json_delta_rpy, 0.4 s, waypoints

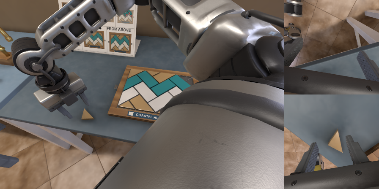R 396 -67 48, 0 0 -100, -1 -100 0, 56. L 401 110 99, 0 0 -100, 100 -3 0, 110. Base. Head -49 53. Camera 89 -56 405, 40 -45 -80, -75 -66 0

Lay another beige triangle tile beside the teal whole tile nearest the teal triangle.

{"right": {"position": {"x": -16.8, "y": -2.3, "z": -29.2}, "rotation": {"roll": 0.2, "pitch": -0.1, "yaw": 0.0}}, "left": {"rotation": {"roll": 0.1, "pitch": 0.0, "yaw": 0.0}}}
